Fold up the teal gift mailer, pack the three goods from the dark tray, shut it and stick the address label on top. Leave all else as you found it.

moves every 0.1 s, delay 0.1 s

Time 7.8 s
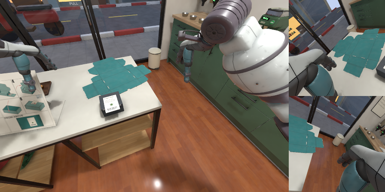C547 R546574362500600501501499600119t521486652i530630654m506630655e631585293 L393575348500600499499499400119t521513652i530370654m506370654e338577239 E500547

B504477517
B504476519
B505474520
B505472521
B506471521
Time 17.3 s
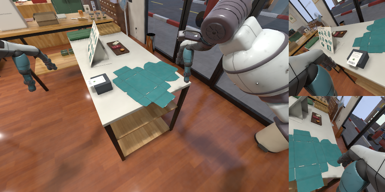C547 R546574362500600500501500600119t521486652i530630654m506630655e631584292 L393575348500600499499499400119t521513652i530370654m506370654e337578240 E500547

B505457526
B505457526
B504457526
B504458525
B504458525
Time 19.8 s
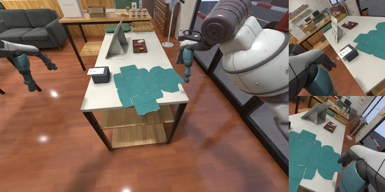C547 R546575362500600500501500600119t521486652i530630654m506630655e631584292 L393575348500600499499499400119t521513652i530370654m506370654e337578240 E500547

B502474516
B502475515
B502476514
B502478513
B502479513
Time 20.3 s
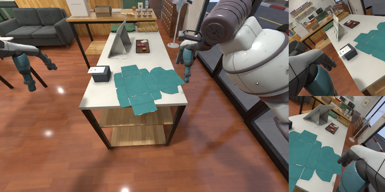C547 R546574362500600500501500600119t521486652i530630654m506630655e631585292 L393575348500600499499499400119t521513652i530370654m506370654e337578240 E500547

B502481512
B502482511
B502484509
B501486508
B501488507
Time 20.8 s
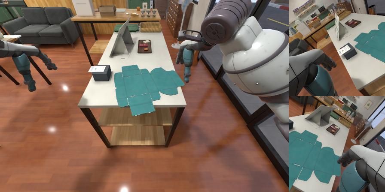C547 R546575362500600500501500600119t521486652i530630654m506630655e631585292 L393575348500600499499499400119t521513652i530370654m506370654e337578240 E500547

B501490507
B501491506
B501493504
B500494503
hold
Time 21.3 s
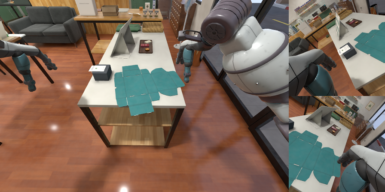C547 R546574362500600500501500600119t521486652i530630654m506630655e631585292 L393575348500600499499499400119t521513652i530370654m506370654e338578240 E500547

hold
hold
hold
hold
hold
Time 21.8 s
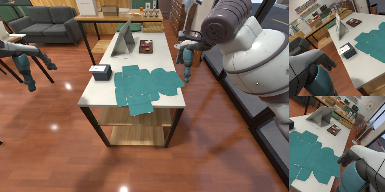C547 R546574362500600501501499600119t521486652i530630654m506630655e631585292 L393575348500600499499499400119t521513652i530370654m506370654e337578240 E500547

hold
hold
hold
R493507494506495502500t500502501i500498501m500498500e516496486 L509506507500501500500
R487515488513490504500t500504501i500497501e527499471 L518512515499503500500t500496501i500503501m500502500
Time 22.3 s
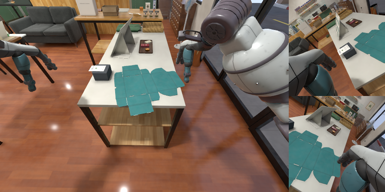C547 R545575362500600501500499600119t521486652i530630654m506630655e631585292 L393575348500600499499499400119t521514652i530370654m506370654e337578240 E500547

R485519483516488505500t500501500i500499500m500499500e527509463 L524515518499504500500t500499500i500501500m500501500
R485519483516488505500t500502501i500497501m500496500 L524514518499503501500t500497501i500504501m500505500
R484518484516488505500t500506501m500498500 L523515518499503500500t500493502m500502500
R483519484516488506500t500511502i500494501m500497500 L522515519499503500500t500488503i500505502m500503501
R483519484515487506500t500502500i500498500m500498500 L522515518499503500500t500497500i500503500m500502500
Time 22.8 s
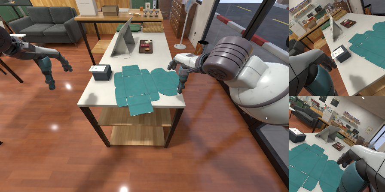C547 R537584355490596527481471594112t522493653i530625655m506626654e642589275 L405583357500600497493497400113t522507654i530375655m506374654e343584252 E500547

R484519484515487506500t500500499i500498499m500495500 L523515518500503500500t500502499i500501500m500501500
R485519485516487506500t500499500i500502500m500499500 L524515518500504500500t500495501i500505501m500504500
R485520485516488506500t500508501i500496501m500497500 L523515518499504500500t500501500i500500499m500502500
R484520484516488505500t500502500i500497500m500497500 L523515518499503500500t500499499i500503499m500504500
R483520485516488505500t500502499i500497499m500495500e507515460 L522515518499503501500m500504500
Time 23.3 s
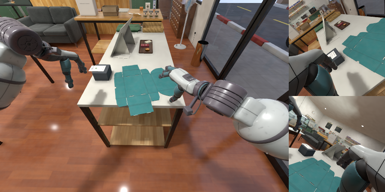C547 R528593348474584548466445576102t522499654i530621656m506622654e649597254 L417591367500600495487495401104t522503655i530380655m506377655e352590264 E500547

R481523486516491507500t500500499i500500499m500495500e498523462 L522515517500503501500t500499499i500503500m500504500
R479526487516495508500t500502499i500497499m500495500e484540459 L521514516500503500500t500498501i500504501m500501500
R476530487516499509500t500504500i500496500m500495500e469556454 L522515516499503500500t500499500i500501500
R473532487517501510500i500496500m500495500e457563448 L521514517499503500500t500497500i500502500m500503500
R474531487516502509500t500505500i500495500m500495500e450561446 L520514516500503500500i500503500m500505500
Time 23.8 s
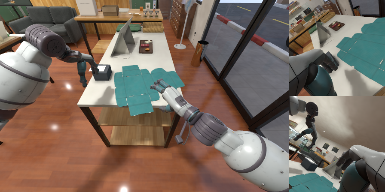C547 R518603343461566564465425556094t522501653i530616655m506615654e644613234 L427598374499600494482493402099t522502654i530383655m506381655e361595273 E500547

R477527489514502508500i500495500m500496500e444556445 L517511514500503500500t499497500i500503500
R479524490512502507500t500503500i500495500m500497500e436552442 L515510512500502500500t500497500i500503500m500501500
R483520492510501506500t500504500i500495500m500496500e432545443 L513509510500502500500t500502500i500499500
R487516494508501505500t500504500i500498500m500499500e435535449 L511507507t500499500i500501500m500503500
R489513496506501504500t500510500i500495500m500497500e431529453 L509505506500501500500t500496500i500503500m500502500
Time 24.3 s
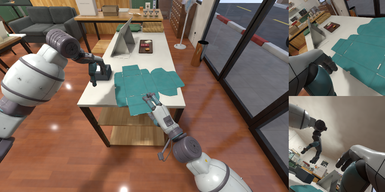C547 R506615338455541579479409535080t522508653i530608655m506608654e615641206 L437604382498600492477492403093t521499654i530386655m506385655e368599280 E500547

R489513496505501504500t500501500i500498500m500499500 L508505506500501500500t500485501i500509501m500505500
R490512496506501504500 L507505506500501500500t500501500i500500499m500501500
R490512495506501503500 L507505506500501500500t500503500i500498500
R494509497504501502500e450504478 L505504504t500506499
R498504499t500499500e493500497 Li500499500
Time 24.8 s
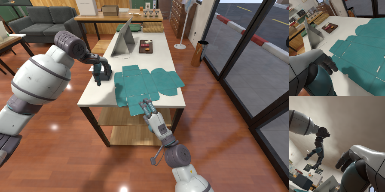C547 R500622336454530584485405526076t522510653i530606655m506607654e574652183 L441607385498600492475492403087t521496654i530388655m506388655e372600283 E500547

Re516499506
Re519499507
Re516499507
Re514499506
hold
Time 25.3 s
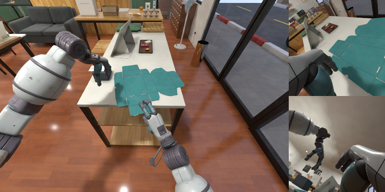C547 R500622336454529584486404526077t522510653i530606655m506607654e576652183 L441607385498600492475492403088t521497653i530388655m506388655e372600283 E500547

Re510498505
hold
Re511498505
R500500500
Re509499505
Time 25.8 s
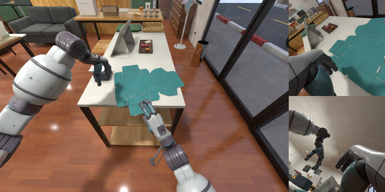C547 R500622336454530584485404526077t522510653i530606655m506607654e581651185 L441607385498600492476492403088t521497653i530388655m506388655e372600283 E500547

hold
Re509499504
hold
Re509498505
hold
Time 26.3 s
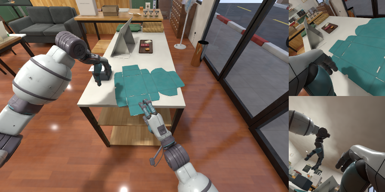C547 R500622336454530584485404526077t522510653i530606655m506607654e585651187 L441607385498600492476492403088t521497653i530388655m506388655e372600283 E500547

R499501500t500502500i500499500m500499500e506499503 L501501501t500499500i500501500m500501500
R491509497504505502500t500501500m500499500e483503492 L507506507500501500500
R483518494507510503500t500506500i500496500m500498500 L514512515499502500500t500494500i500504500m500502499
R477522493507515503500t500501500i500499500m500499500 L515518521499502500500t500498500i500502500m500502500
R477519494506517502500t500504500i500496500m500496500 L510519523t500498500i500502500
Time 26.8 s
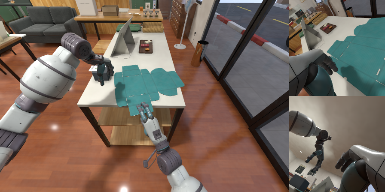C547 R496626335461523589490403521072t522513653i530603655m506606654e579651185 L445610389498600491474491404083t522493653i530391655m506390654e375601286 E500547

R485512496504513501500t500503500i500496500m500495500e452500482 L504513515t500491500i500506500m500504500
Rm500495500e494500500 L501505506t500499500i500501500m500501500
Rt500507500i500496500m500498500e520501510 Li500499500
Rt499500500i500499500m500499500e525501513
Rt499500500m500499500e526501514
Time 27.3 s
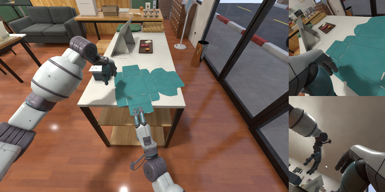C547 R492630334474518595494402517061t522518653i530598655m506600655e563652178 L447615394498600491473491404078t521491653i530393655m506392654e379602289 E500547

Ri500501500e526501516
Re527500517
Re528500520
Re530499522
Re531498525
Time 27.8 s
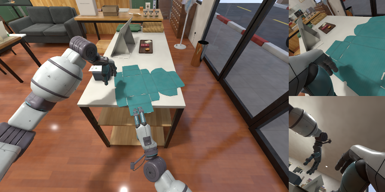C547 R491630333474518595494402517062t521517653i530599655m506600655e577652187 L447615394498600491474491404079t521492653i530392655m506392654e380602289 E500547

R497502500500502500500t500502500i500498500m500497500e521498522 L501502503t500499500i500502500m500502500
R490510498502509500500t500503500m500499500e488504507 L503510512t500497500m500501500
R482516496504516501500t501500500i500499500e457509494 L505517520t500501500i501500500
R477518495505520501500t500503500i500497500m500497500e442510491 L506521524t500498500i500502500m500503500
R478516496505519501500t500504500i500495500m500495500e442507494 L506520524t500495500i500504500m500502500
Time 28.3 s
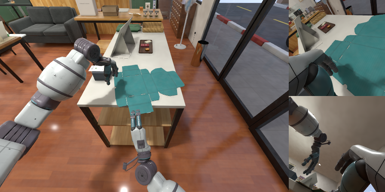C547 R488633333485515598497401515059t521519653i530597655m506598655e577654193 L448618398498600491474491404077t521490653i530393655m506393655e382603291 E500547

R482514496504516500500i500495500m500495500e452504496 L506517520t500501500i499500500m500501500
R487511497503511500500t500504500i500495500m500495500 L505511514t500499500i500502500m500502500
R494505499501506500500t500504500 L503505507t500494500i500504500m500503500
Ri500497500m500499500 L501502502t500501500i501500500m500501500
R500500500t500499500i500499500m500499500 Lt500500499i500499500
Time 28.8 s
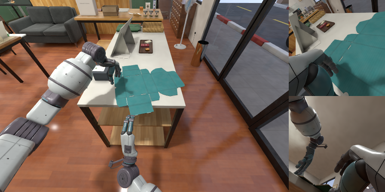C547 R482639331510508599501400508046t521524653i530590655m506591655e557656192 L450626407498600491474491404068t522486653i530398655m506397655e388604294 E500547

Rt500499500 Lt500502500i500499500m499500500
R500501503t500502500i500499500m500498500
R502501513i500498500m500499500 Lm500501500
R503502523501500500500t500501500i500499500
R504502528t500502500i500498500m500498500
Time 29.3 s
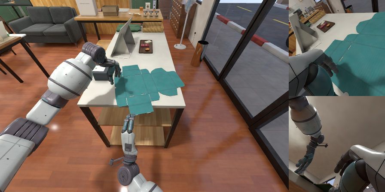C547 R482640335510508599501400508043t522526653i529588655m506589654e556656193 L450626407498600491474491404071t521488653i530397655m506397655e388604294 E500547

R503504528t500504500i500497500
R504503527501500500500t499500500i500499500m499500500
R503502523t500502500i500498500m500497500
R502501514t500505499i500497499m500498499e501501513
Rt500501500i500499500m500499500
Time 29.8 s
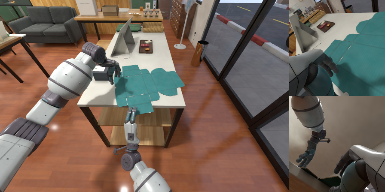C547 R484641348510506599500400506038t521528653i529586655m506587654e554658204 L450626407498600491474491404071t521488653i530397655m506397655e388604294 E500547

hold
Rt500505499i500497500m500498500
Rt500501500i500499500m500498500
Rt500504500i500496500m500495500
Ri500496500m500496500
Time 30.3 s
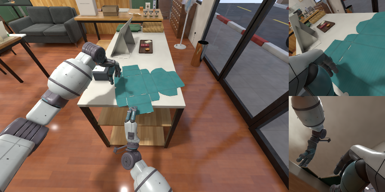C547 R484641348510507599500400507031t521532653i529583654m506585654e555658206 L450626407498600491474491404071t521488653i530397655m506397655e388604294 E500547

Rt500503500m500495500
Rt500503500i500495500m500495500
Rt500503500m500496500
Rt500503500i500496500m500495500
Rt500504500i500495500m500495500
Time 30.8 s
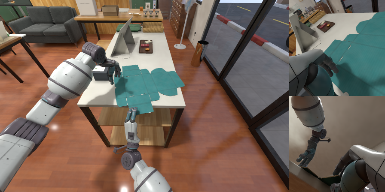C547 R484641348510507599500400507020t522536653i529576654m506577654e555658206 L450626407498600491474491404071t521488653i530397655m506397655e388604294 E500547

Rt500504500m500495500
Rt500504500i500495500m500495500
Rt500504500i500495500m500495500
Rt499504500i500495500m500495500
Rt499504500i501495500m500495500
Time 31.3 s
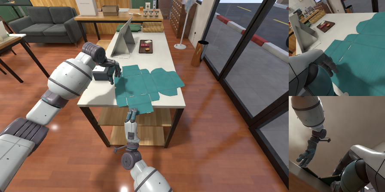C547 R484641348510507599500400507007t522542653i529569655m506569654e555658206 L450626407498600491474491404071t521488653i530397655m506397655e388604294 E500547

Rt500504500i501496500m500496500
Rt500504500i500497500
Rt501508498i499495498m500498499
Rt502518494i499488495m500495497
Rt503527489i499483492m501491495
hold
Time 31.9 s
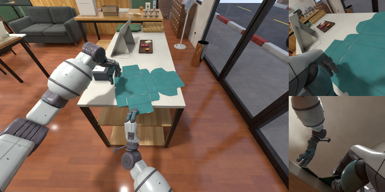C547 R484641348510507599500400507000t521546653i530565655m506565654e555658206 L450626407498600491474491404071t521488653i530397655m506397655e388604294 E500547

Rt503526489i499482492m501490495
hold
R503500500
R512500501500498500500
R523500502500496500500
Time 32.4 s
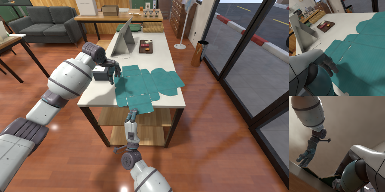C547 R484641348510507599500400507000t520547653i525564654m506565654e555658206 L450626407498600491474491404071t521488653i530397655m506397655e388604294 E500547

R532500502500494500500
R538500503500492500500e548495501
R542500503500491500500e555492504
R545500504500491500500e559488506
R547501504500490501500e562484507
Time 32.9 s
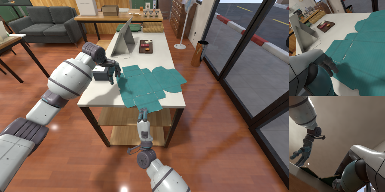C547 R500641350498507600499400507000t520547653i525564654m506565654e576656206 L450626407498600491474491404071t521488653i530397655m506397655e388604294 E500547

R549500505500489501500e564480509
R549500505500488500500e565475512
R547499505500488500500e564471514
R546500504500487500500i503481492e562467517
R544501504500487500500e557464518
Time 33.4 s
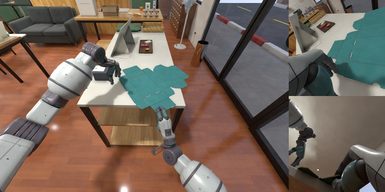C547 R524641351477507597498400507000t520547653i525564654m506565654e609644211 L450626407498600492474491404071t521488653i530397655m506397655e388604294 E500547

R541500505500486500500e552463520
R537500505500486500500i499483492e545463521
R534500505500486500500
R530500504500486500500
R526500503500485500500
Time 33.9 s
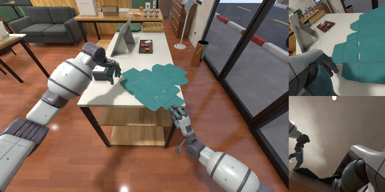C547 R544641353454507588497400506000t521547653i528564654m506565654e635625221 L450626407498600492474491404071t521488653i530397655m506397655e388604294 E500547

R522500503500485500500
R519500504500485500500
R516500504500486500500
R512500503500486500500i502482492m500491496
R509500503499487500500
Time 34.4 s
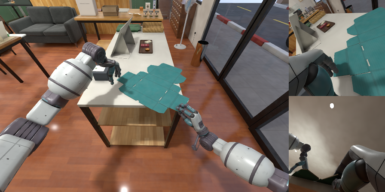C547 R554641354433507574495400505000t520547653i527564654m506564654e645613231 L450626407498600491474491404071t521488653i530397655m506397655e388604294 E500547

R507500503499487500500
R506500502500488500500t502527489i495486493m501492496
R504500502500489499500
R502501502500490499500
R502500502500491500500i499483493
